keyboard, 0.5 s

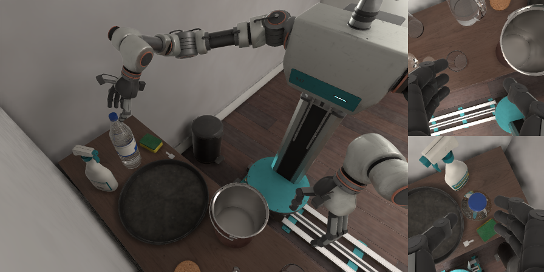R -302 576 589, -45 88 -18, -45 -5 89, 53, tips 0 -36 145, 23 34 146, 0 34 146, -23 34 146. L 269 595 203, -32 92 -25, -42 10 90, 79, tips 0 50 145, 23 -47 147, 0 -47 147, -23 -47 147. Camera 895, 0 77 63, 100 0 0

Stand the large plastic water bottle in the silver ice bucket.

R> a16 f31 s6 x1
